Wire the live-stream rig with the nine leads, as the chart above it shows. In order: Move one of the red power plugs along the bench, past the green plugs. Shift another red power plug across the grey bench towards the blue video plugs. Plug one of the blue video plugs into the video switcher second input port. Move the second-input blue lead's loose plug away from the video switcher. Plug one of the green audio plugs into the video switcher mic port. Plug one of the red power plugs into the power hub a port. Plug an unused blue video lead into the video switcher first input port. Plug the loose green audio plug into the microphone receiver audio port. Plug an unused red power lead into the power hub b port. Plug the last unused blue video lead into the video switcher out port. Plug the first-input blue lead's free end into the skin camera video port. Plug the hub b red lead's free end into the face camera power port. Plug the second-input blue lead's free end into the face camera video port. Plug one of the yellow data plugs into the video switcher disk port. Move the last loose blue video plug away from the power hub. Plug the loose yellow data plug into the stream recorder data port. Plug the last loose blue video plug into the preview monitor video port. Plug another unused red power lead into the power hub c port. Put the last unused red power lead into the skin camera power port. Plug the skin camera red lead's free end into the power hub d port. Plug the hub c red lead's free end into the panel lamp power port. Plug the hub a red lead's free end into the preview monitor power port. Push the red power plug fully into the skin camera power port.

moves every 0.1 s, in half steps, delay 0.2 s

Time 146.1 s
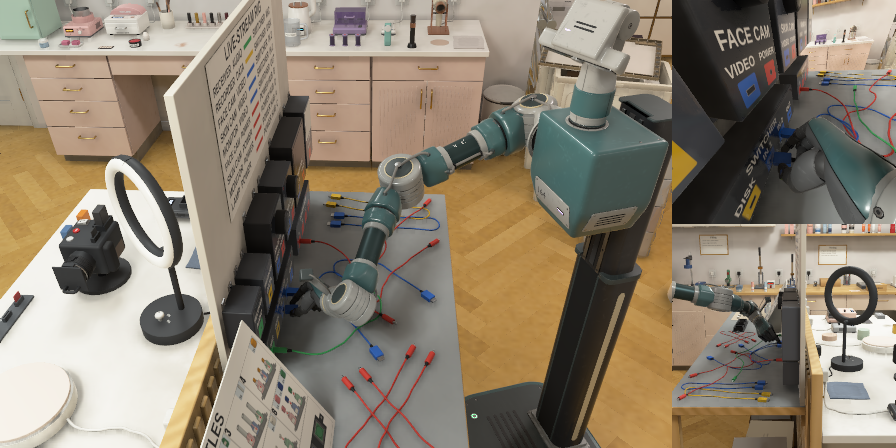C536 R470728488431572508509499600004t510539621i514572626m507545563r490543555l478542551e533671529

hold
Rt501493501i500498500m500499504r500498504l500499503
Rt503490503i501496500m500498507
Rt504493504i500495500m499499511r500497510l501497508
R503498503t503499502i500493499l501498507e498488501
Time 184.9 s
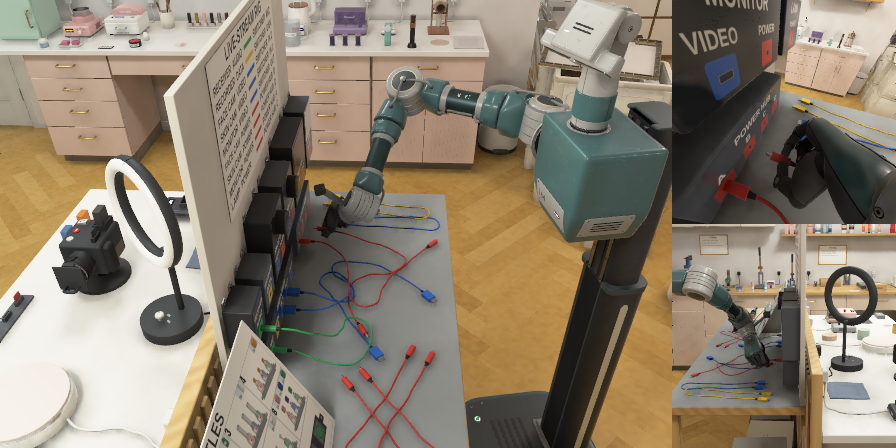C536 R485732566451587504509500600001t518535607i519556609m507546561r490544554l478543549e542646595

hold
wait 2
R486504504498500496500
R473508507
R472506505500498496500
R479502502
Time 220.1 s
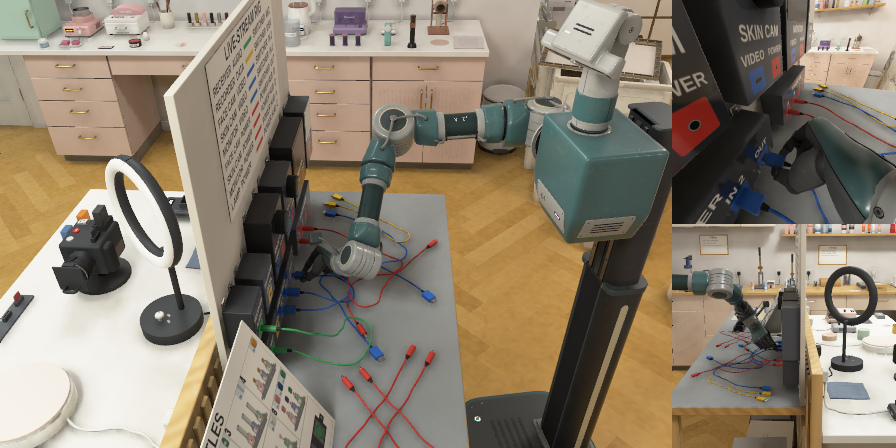C536 R476728518437577507504495600005t517533624i515562625m507545563r490543556l478542551e530652554

hold
hold
hold
hold
hold
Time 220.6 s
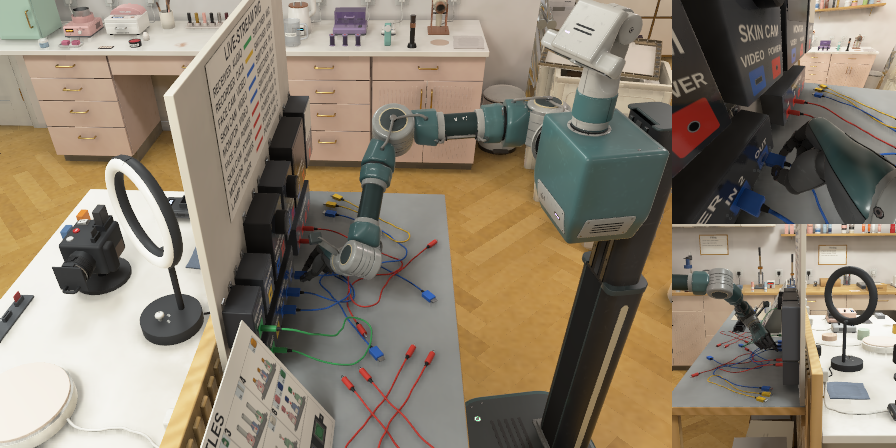C536 R476728518437577507504495600005t517533624i515562625m507545563r490543556l478542551e530652554

R494498496t502526490i505474489
R488498496t503533484i507467483
R488498496t503534483i507466481
R490498496t504535483i507465481
hold
R491500495
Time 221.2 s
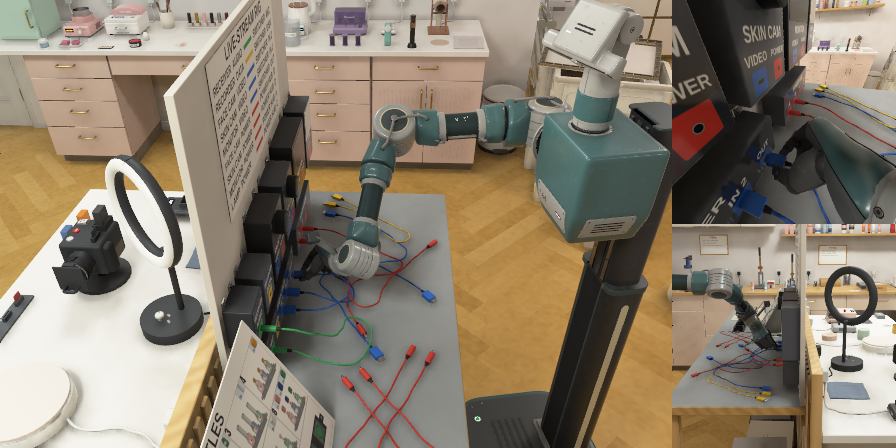C536 R475728519437578507504495600005t516534624i515562625m507545563r490543556l478542551e530652554

hold
R492500497501498502500
Rt503527489i505472488
R498498496t501509497i502490497
R504498498499500503500t500499500i500501500
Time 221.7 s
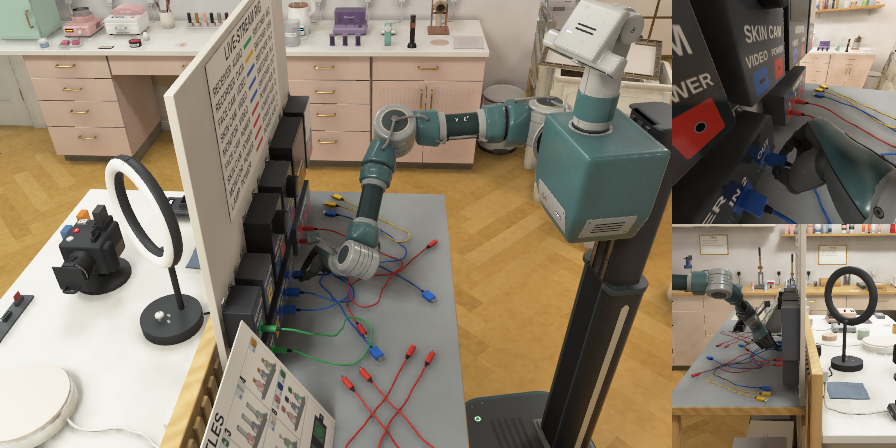C536 R475728518437578507504494600004t516534624i515562625m507545563r490543556l478542551e530652553

R504502498497504508500i500501500
R508506499495510513500t500498500i500501500
R518508497494512516500t500498500
R524506496495510515500
R518504497498506510500
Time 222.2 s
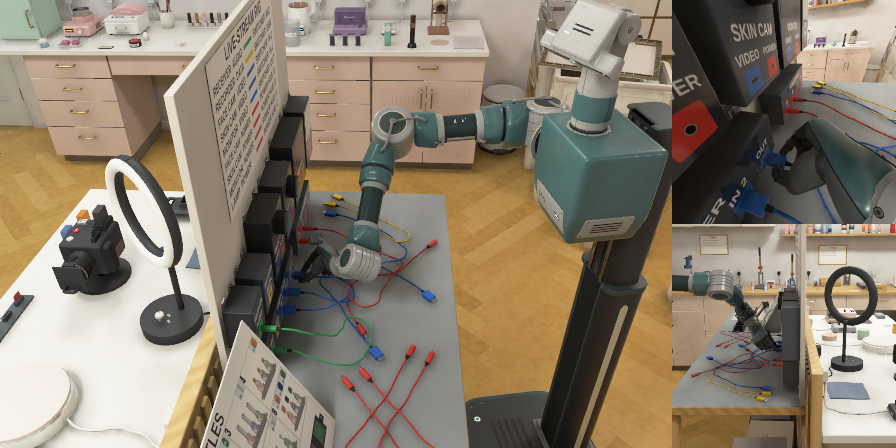C536 R475729518434575508508497600008t516532624i515565625m507545563r490543556l478542551e530653553

R508502499500502504500
hold
Rt500498500m500499504r500499502l500500502
Rm500499507r500496504l501498505
Rm500500503l501498504
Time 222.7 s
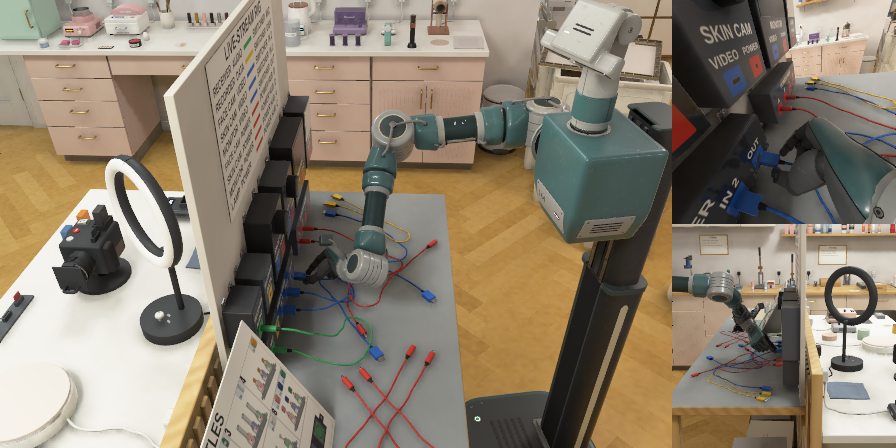C536 R478730518429570509513500599009t516530624i515565625m507545563r490543556l478542551e530655553

Rt499503500i500497500m499500508r500498508l501497507
Ri500496500r500500507
hold
Rt500503500i500501500
Rt500501500i500497499
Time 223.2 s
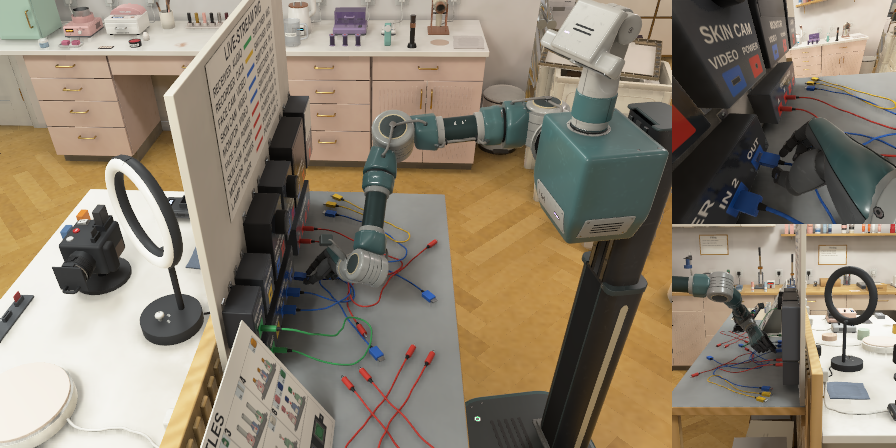C536 R478730518429570509513500599008t515531624i515563625m506544572r490539564l479539559e530655553

Rt501512496i502486495m500500498r500501498l500501498
Rt502517494i503480493m500500497r500500497l501500497
Rm500500497l501500497
Rt503515494i503484493m500500497r500500497l501501497
Rt503519492i504480491m500500497r500500497l501500497
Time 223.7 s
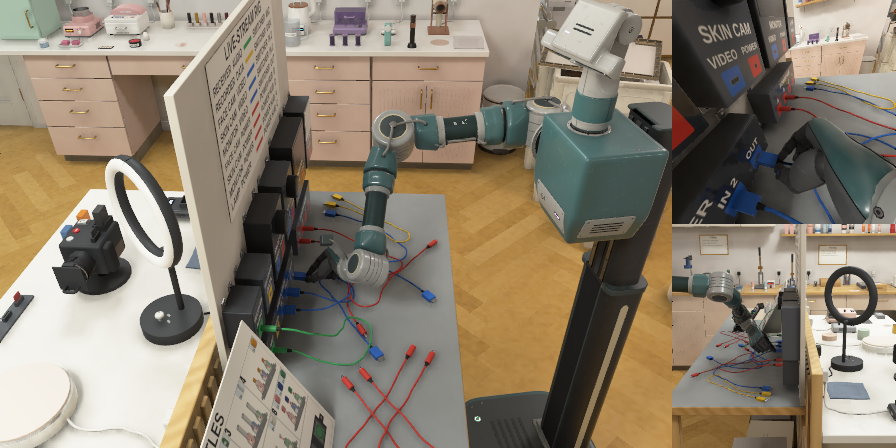C536 R478730518429570509513500599000t515538622i516556623m506544572r490540564l479539558e530655553

Rt504523489i505476488m500500497l500500498
R497498499t504527487i506472485m500500497r500500497l500500498
R495498498t505530484i507468482m500500497l500500498
R493494499t505532483i507466480m500500497r500501497l500501498
R492492497t506531484i507467481m500500497l500501498
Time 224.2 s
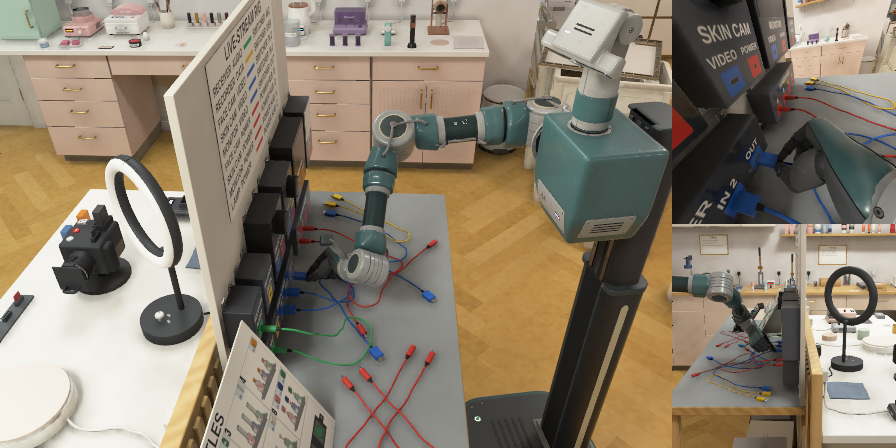C536 R478730518429570509513500599000t514539622i516556624m506544568r490540560l479540554e530655553

Rt505528486i506469483m500500497r500501498
R490494496t504522490i505473487m500500497l500501499
R485492495t504515494i504479491m500501498r500501499l500501499
R481492495t504509497i503484494
R479494496t503505499i502488496r499501499l500501499
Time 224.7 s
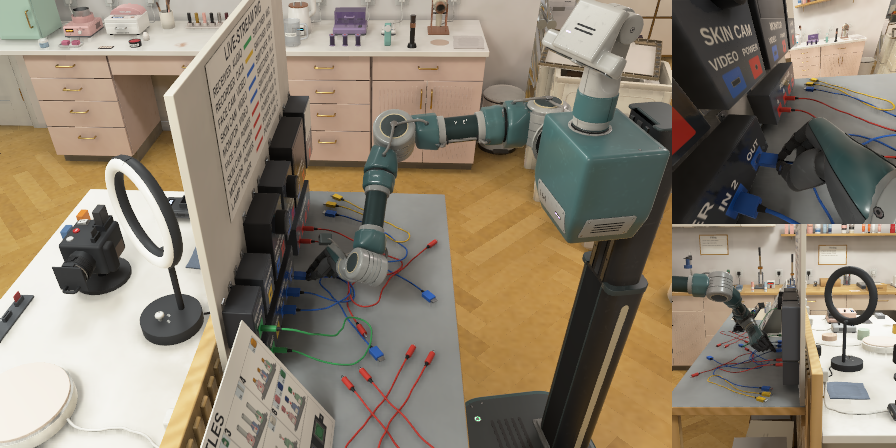C536 R478729519430570510513500599000t513542622i516558625m506544563r490541557l478541552e530655553

R477498497t503502500i502490497r499501499
R477498497t503500501i501492498
Rt503498501i501493498m500499502r500501501l501499501
R482498499t503497501i501494499m500499503r500500502l501499502
R485498500i501495499m500499504r500499504l501499503
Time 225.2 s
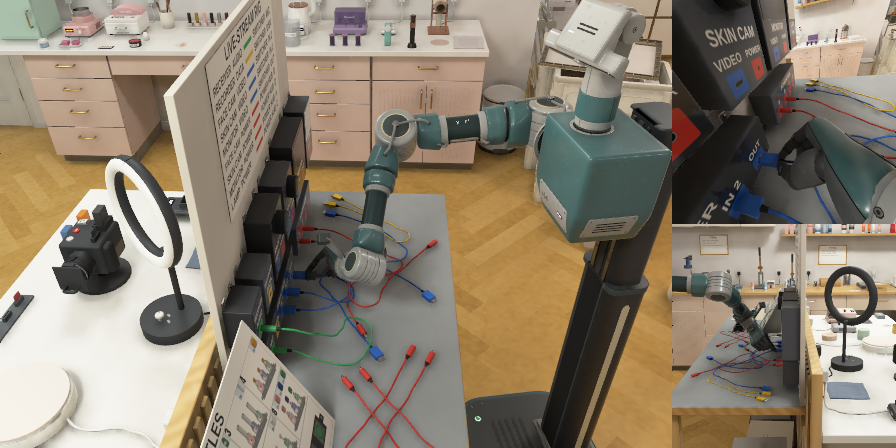C536 R477729518430571510514499599000t512542622i516559626m506545563r490542556l478542551e530655552

Rt503496501m500499504r500499504l500499503
Rt503496502i501496499m500500504l500499503
Rm500500503r500500503l500499503
Rt503496502m500500503
R488498496t502497501i500498500m500500501r500500501l500500501
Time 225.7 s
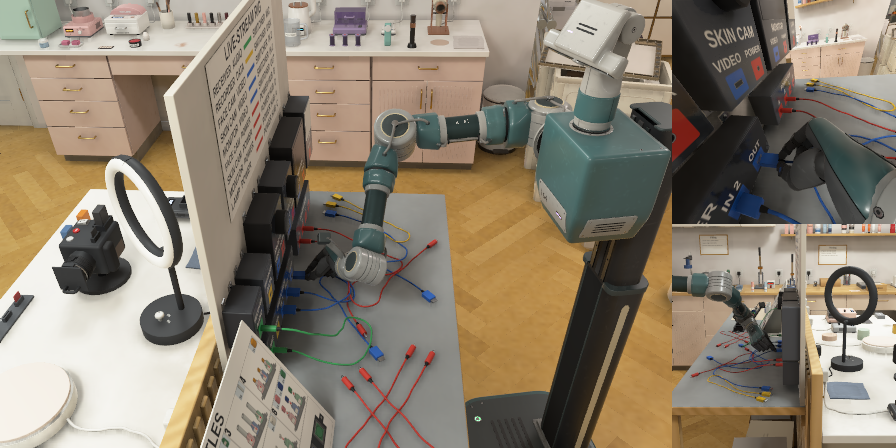C536 R478729519430570510513500599000t512541622i516559626m507544568r490541561l478540555e530655552

R497498497t500499500i500499500m500500499r500500499l500500499
R502498499i500501500m500500498r500500498
R502500499t500498500
R499500498t500497500i500502500
R498500496t500496500i500503500
R497502497t501491501i499507500m500500502r500500502l501500501
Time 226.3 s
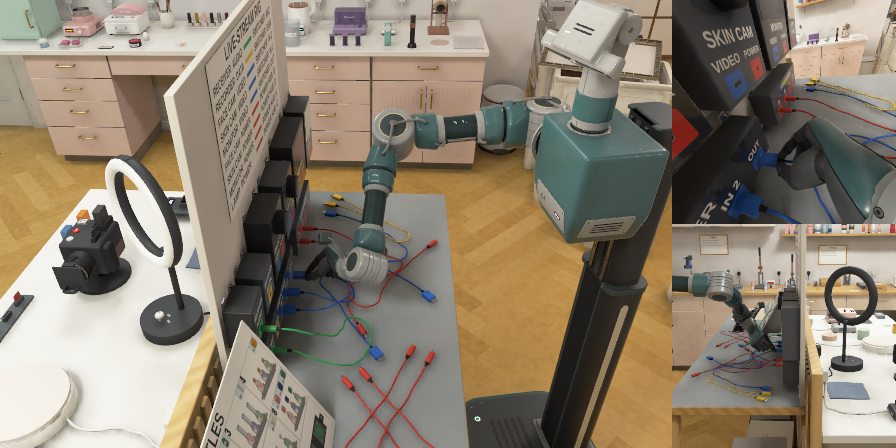C536 R478729518429570509513500599000t512541622i516560626m507544569r490541561l478540555e530655553

Rt502490501i499507499l501500502
Rt503492501l501499503
Rt502496501i500504499m500500502r500500502
R502498499t501498501i500503500m500500502r500500502l500500502
Ri500502501r500500502
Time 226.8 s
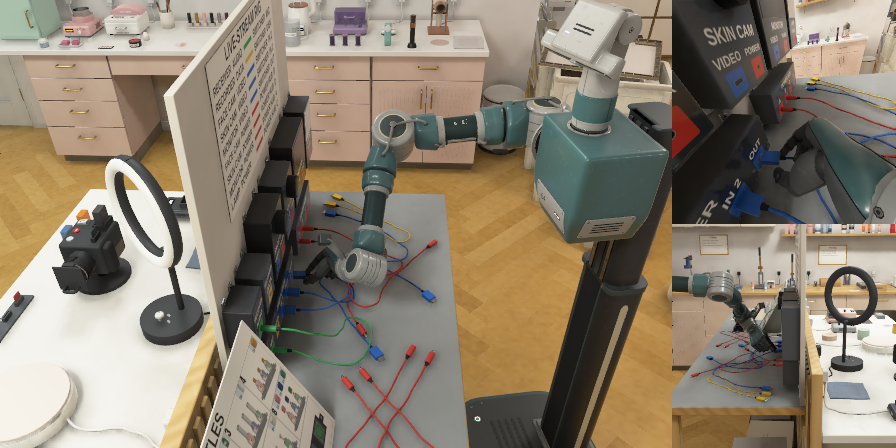C536 R477729518429570509513500599008t513531623i515566625m507544570r490541562l479540557e530655553

Ri500500501m499500502r500500502l500500501
R504498500t501505500i500497500m499500502r500499502
R509498501i500495500
R511500500i500495500m500500501
R508500499t500504500i500495500
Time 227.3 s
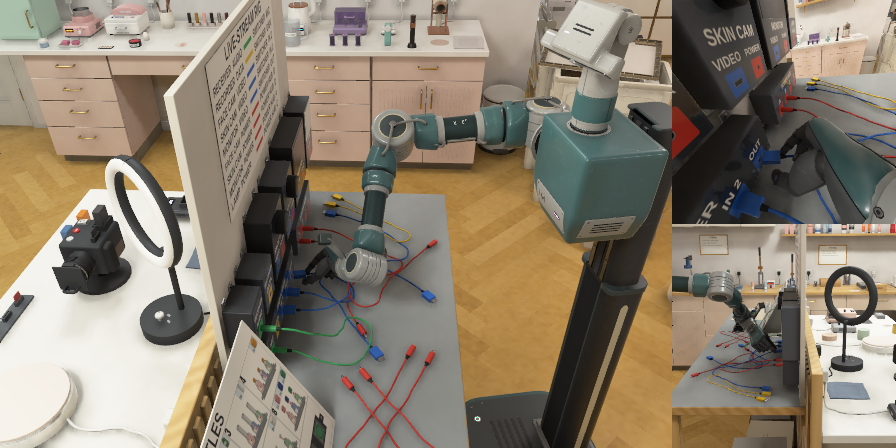C536 R477729518429570509513500599013t514528624i515569625m506544573r490541565l478539559e530655553

Rt500503500i501495500
R502498499t500503500i501495500
R498498496t500503500i501495500
R497496493t500504500i500494500
R497494493t501505499i501493498
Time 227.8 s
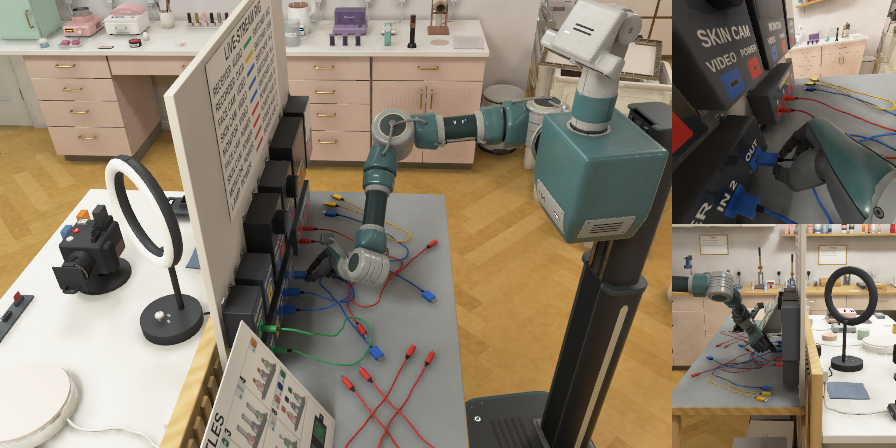C536 R478729519429570509513500599002t515535624i516562626m506543574r490540566l478539559e530655553

R497496497t502518493i503479491m500500498r500500498l501500498
R495498498t505531484i507466481m500500497r500500497
R490498498t506537479i509461477l501500497
R488498496t507534480m500500497r500500497
R483498496t507534480m500500497r500500497l501500497
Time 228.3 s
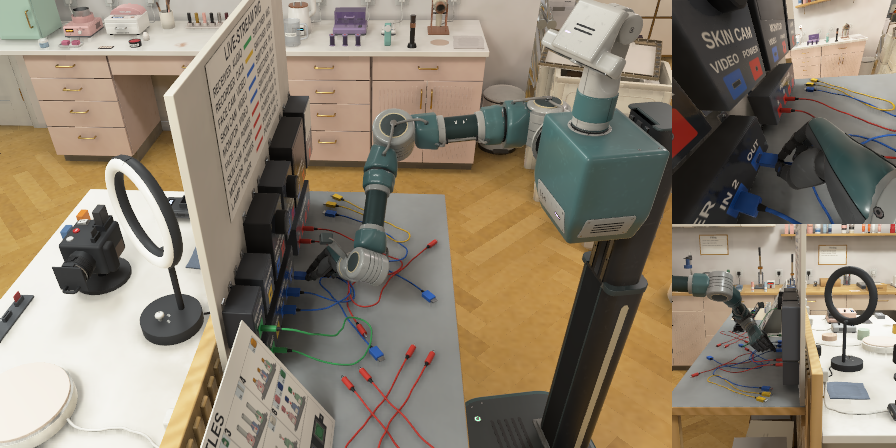C536 R478729518429570509513500599000t514541623i516558625m506544573r490540565l479539558e530655553

R483498496i508462477m500500497r500500497
Rm500500497r500500497l500501498
R488496496t508533480i509460476m500500497r500500497l500500498
R491496495
R493496494m500500497r500501498l500501498
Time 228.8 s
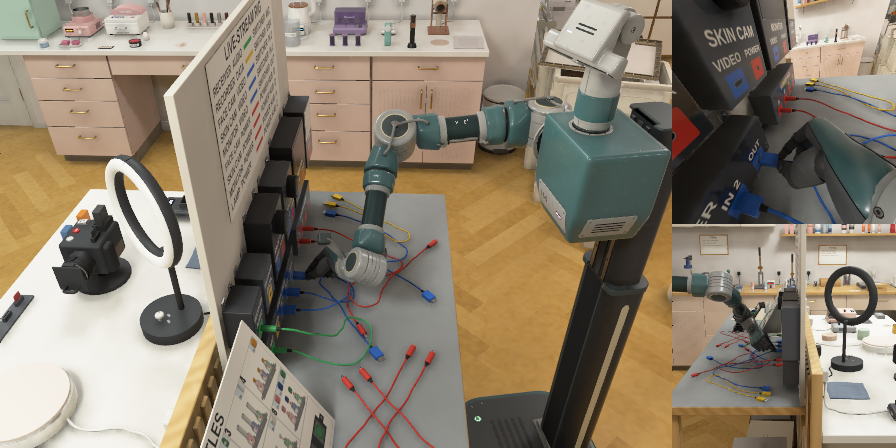C536 R478729518430570510514499599000t513543622i516559625m506544568r490540560l479539554e530655552

hold
hold
R490498491m500501498r499501499l500501499
R485498491
R481498491
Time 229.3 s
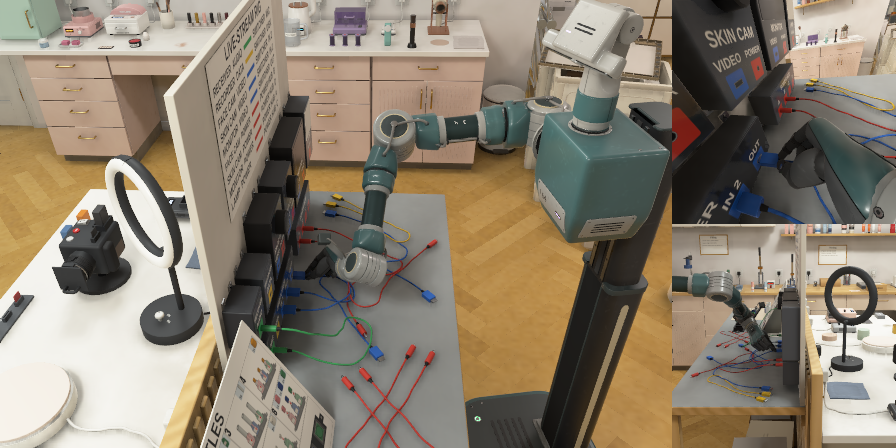C536 R478729518430570510514499599000t513544622i516559626m506544565r490541558l479541552e530655552

R477498492m500500499r500501499
hold
hold
R490498498
R497498499
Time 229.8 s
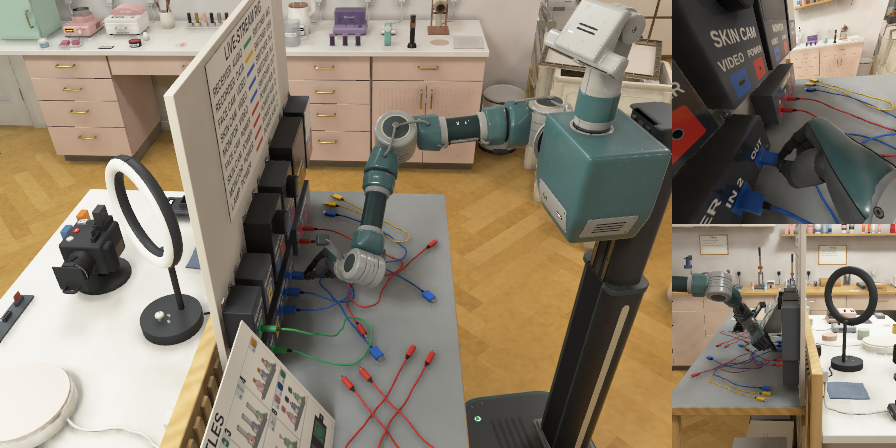C536 R477729517430570511514499599000t513545622i515560626m506545563r490542556l478541551e530655551

hold
hold
R499498498t507532481r500501499
R501498497t505521489i506469485m500500502r500500501l500500501
R503498497t503499499i502491496m500499504r500499504l501498505
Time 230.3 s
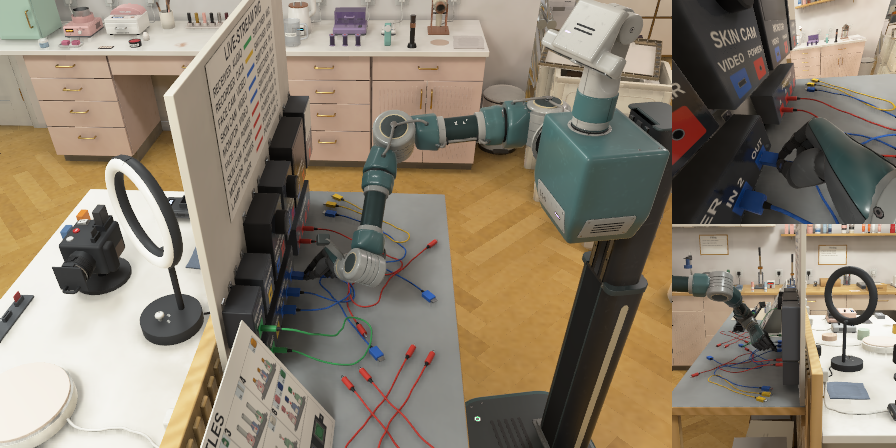C536 R477729517429570510513499599000t514544622i516560626m506545563r490542556l478541551e530655551

R505494496t502483502i500507499m500499509r500499506
R516472496t501481502i499511500m500499506r500499505l501498507
R534448494t499481502i498513500
R559436495500494500500t499492501i499506501m500500502r500500502l500500503
R571440494500488500500t500499500i500501500m500500502r500500502e502448525
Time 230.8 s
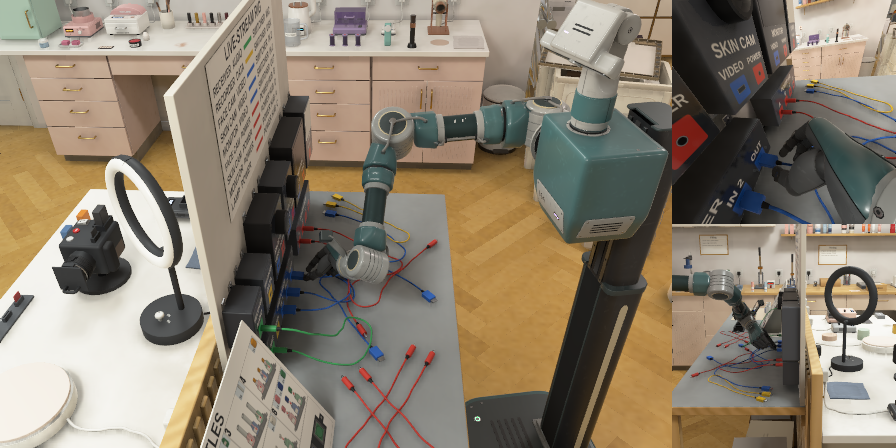C536 R479725517429570509513500599011t516529624i516566625m507544570r490541562l479539557e530653553

R553462497500476500500m500500502r500500502e504448524
R523484499499466498500i500498500m500500502r500500502e505464533
R506496504501462497500m500500502e506474536
R500498504501462497500i500499500r500499501
R502500504501460497500
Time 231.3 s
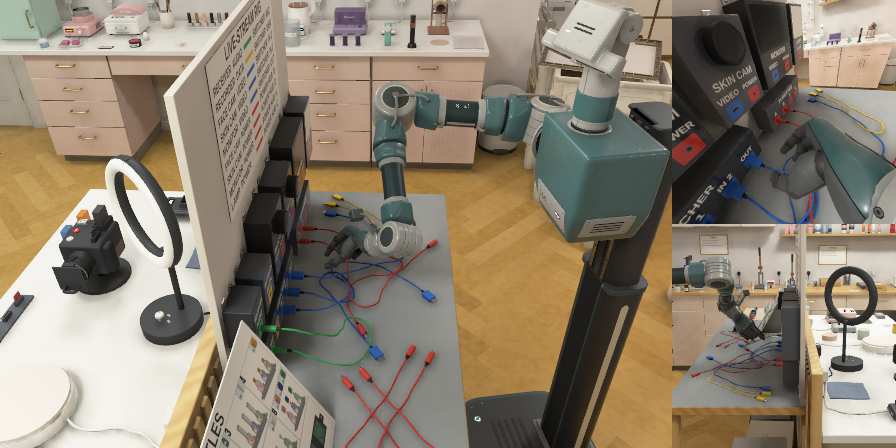C536 R491715516429570497496500600016t515525624i515569625m507543573r490541565l479539559e531641560

R501496502501460497500
R503494503501462497500
R508490503501462497500
R514482503501460497500
R519474503501460497500
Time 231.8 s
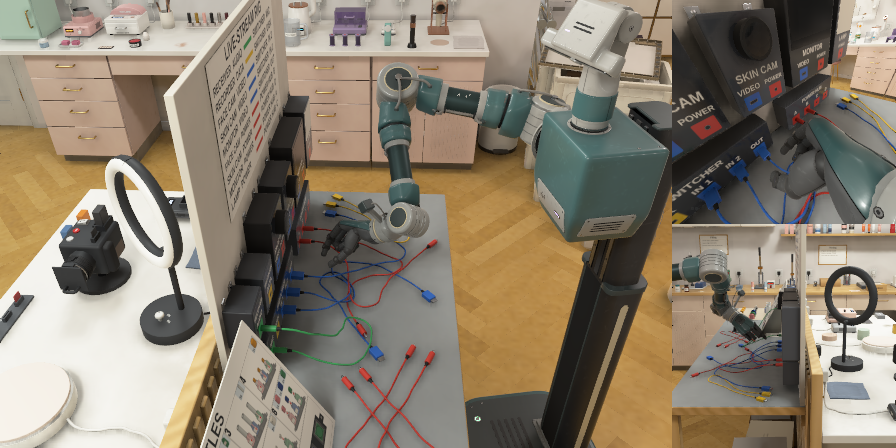C536 R491714517437572471458500591016t515525624i515568625m507543574r490540566l479539559e533635571

R523468503501462497500e533484575
R528462504502462499500e541504593
R532456504502460499500e550514600
R536454504502460499500e558514597
R540450503502460499500e564516592
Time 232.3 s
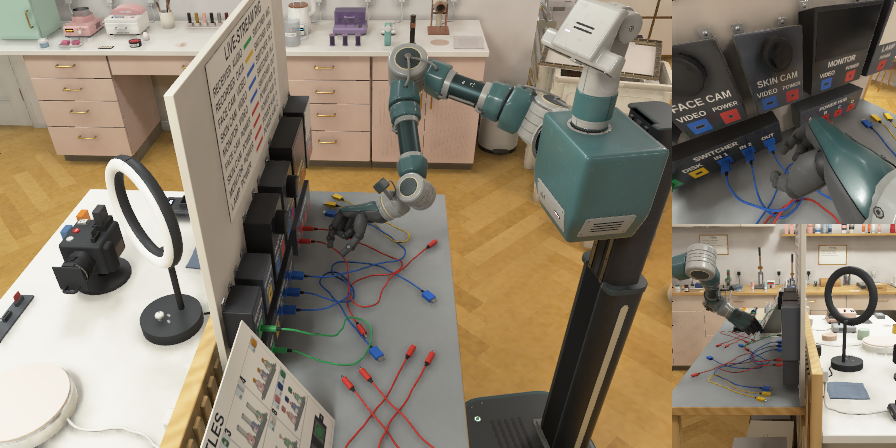C536 R497707517453574452428500570016t515525624i515568625m507543574r490540566l479539559e541630590

R539448501504462498500e567516587
R538448502504462498500e569510577
R538452502502460499500e572510570
R539460501502460499500e569506558
R539472501502460499500e562504546
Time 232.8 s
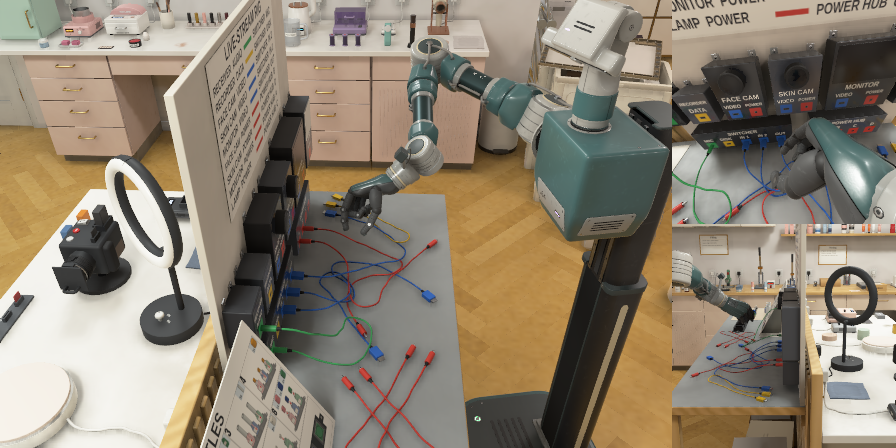C536 R508693518474576440408500540016t515525624i515568625m507543574r490540566l479539559e557633612

R539496499504460498500e551520539
R539520499504460498500e544534534
R539540501504460498500e537536526
R539548501502460499500e533532523
R540550498502460499500e523524514
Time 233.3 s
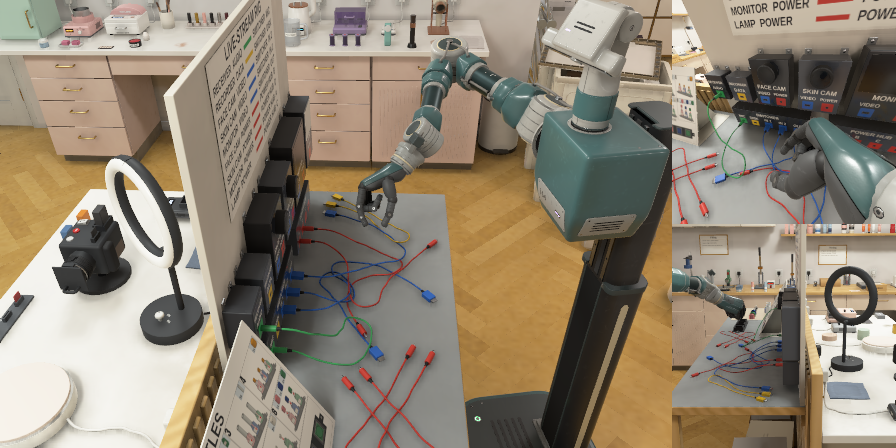C536 R519692519497577436400500504016t515525624i515568625m507543574r490540566l479539559e571637624

R540552498503460501500e516522508
R540550498504460500500e513518510
R542552498504460500500e507520506
R542550498503460501500e500514500
R542552496503460501500e493512499
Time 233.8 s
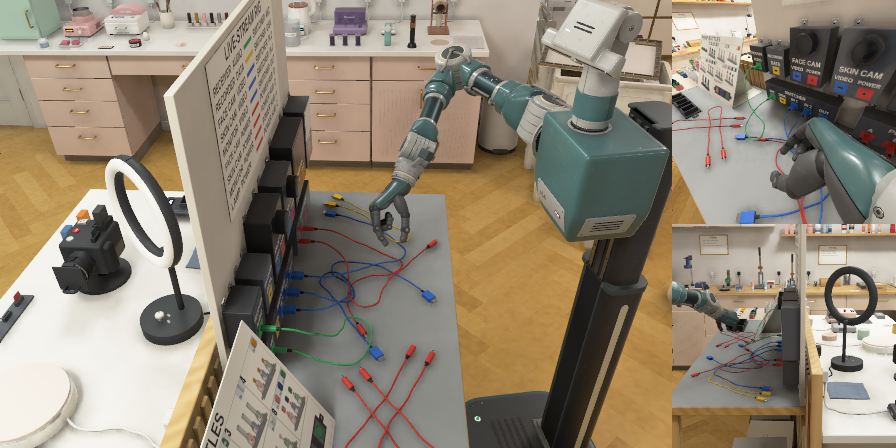C536 R530705519520578441405500468016t515525624i515568625m507543574r490540566l479539559e577644627

R541552494503462501500e487518495
R540554492503464501500e486524493
R534554488501474502500e486530493
R526552485501486502500e485534489
R517534489e491520495
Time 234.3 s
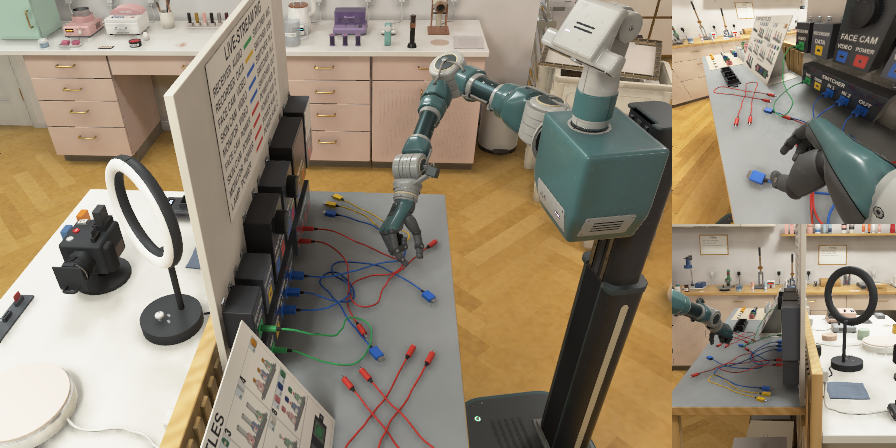C536 R539718519536580451419500441016t515525624i515568625m507543574r490540566l479539559e574649626

R508512494500498500500
hold
hold
R512516486503506501500
R522534476503510501500e495534493
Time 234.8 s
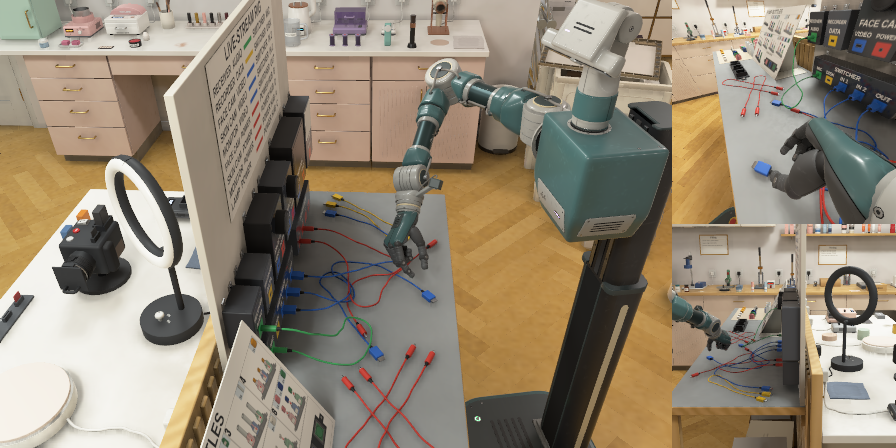C536 R542725518539580453423500436016t515525624i515568625m507543574r490540566l479539559e572653625

R525544472500510500500e505558496
R523548477500510500500e511566495
R515544485501508502500e507548495
R507536491
R501520497
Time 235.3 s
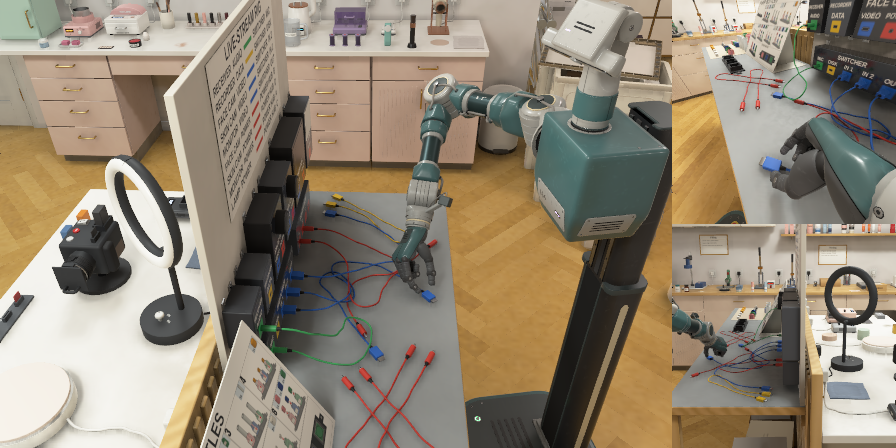C536 R547735513535580451419501442016t515525624i515568625m507543574r490540566l479539559e571663623

R502508499500500500500
Rt499503500i500497500
Rt500509498i501491498m500500498r500501498l500500498
Rt501517496i502484496m500500497r500500497
R506502500t501522493i503478492m500500497l501500497
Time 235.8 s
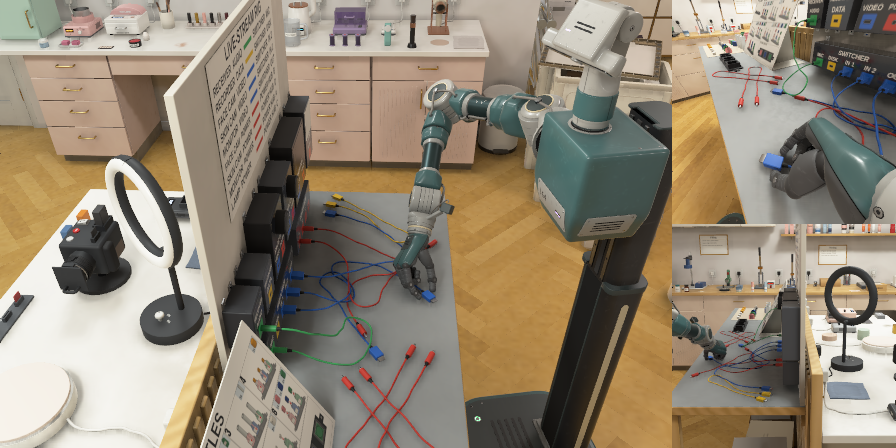C536 R547738512534580451418500443015t516525624i516568625m507543574r490540566l479539559e571667622

R506498498t500519494m500500497r500500497
R506498498i502483494m500500497r500500497l501501497
Rt500510497i501489497m500500497
R504498498t500505499i500494499m500500497r500500497l500500498
Rm500500497l500500498
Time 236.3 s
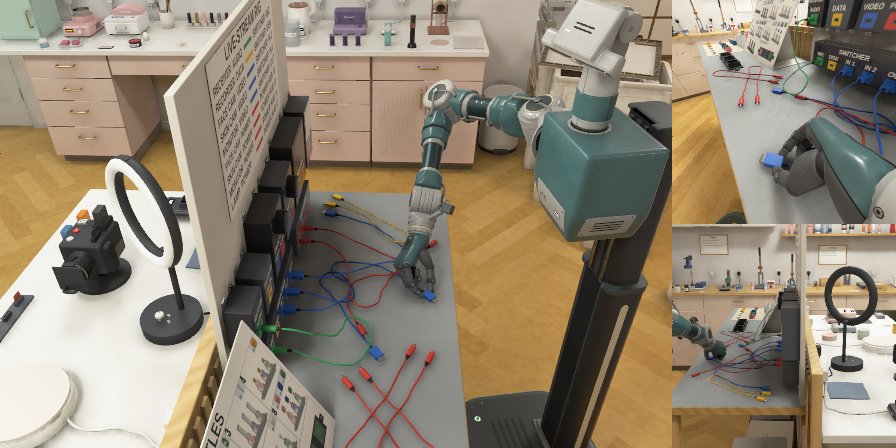C536 R548738512535580451418500443005t516532623i516561624m507543569r490540561l479540555e571667622

Ri501493498m500500497r500501497l500500498
Rt501509498i501490497m500500497l500501498
hold
Ri501491498m500501498r499501499l500501499
hold
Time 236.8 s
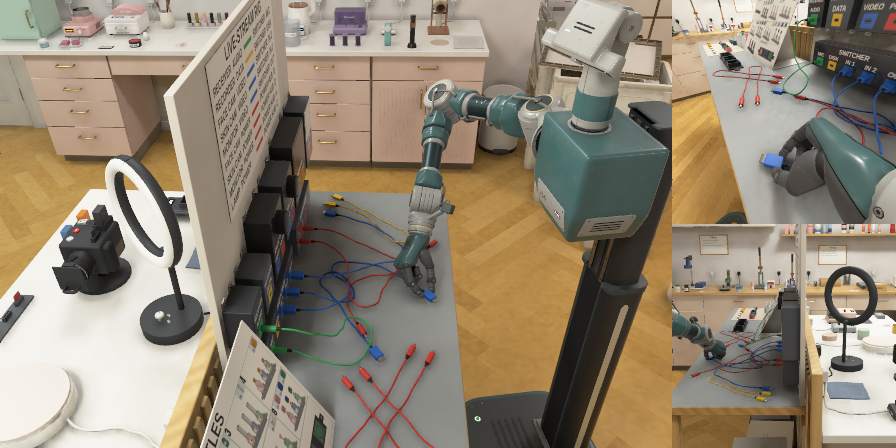C536 R548738512535580451418500443006t516531624i516561625m507544564r490541557l479540552e572667622

R502496499
R502492499r500501499l500501499
R503486497
R503470497
R501448497
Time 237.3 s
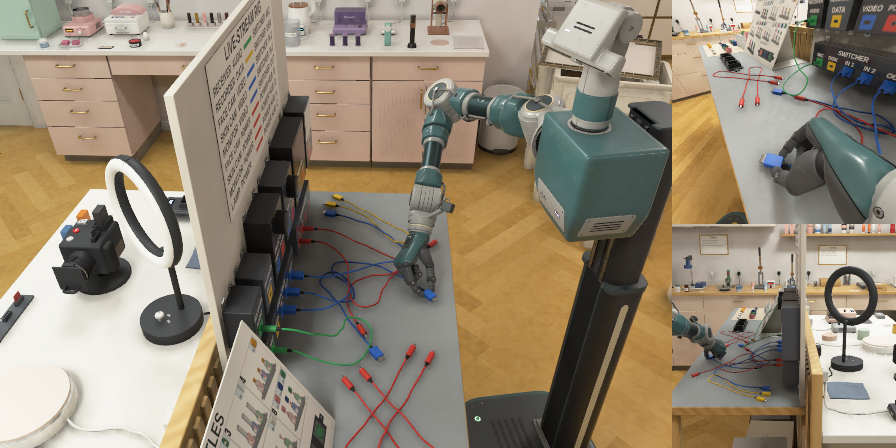C536 R548737512535580451418500443007t516531624i515562625m507545563r490542557l478541551e572666623

R489430500500508500500
R471416503500520500500
R456414508498530501500
R446416510498534501500
R441420509500538500500
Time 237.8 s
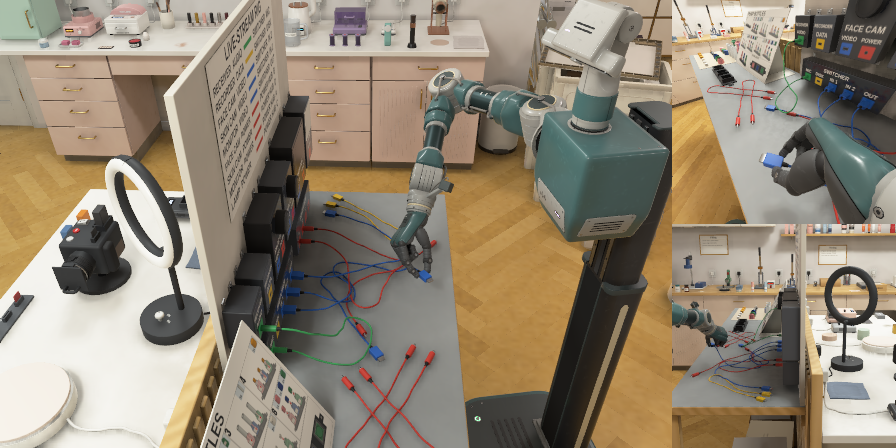C536 R544722513531580449414500448007t516531624i515562625m507545563r490542556l478542551e574660625

R441420509500538500500
R445424508501538502500
R447426509501538502500
R449434508500540500500r500501500e479478491
R449442508498540501500
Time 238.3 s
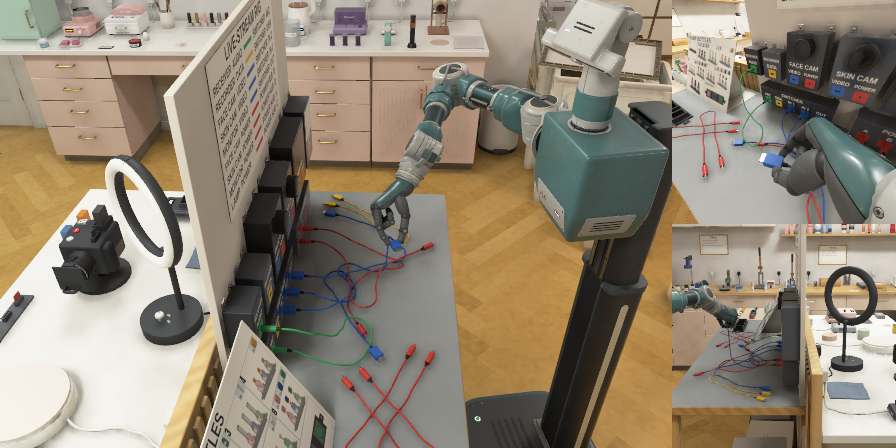C536 R527699516510580441401500483007t516531624i515562625m507545563r490542556l478542551e576656627

R453450507498538501500
R456458508500538500500
R459470506501538502500
R463480505501538502500
R467488505500538500500
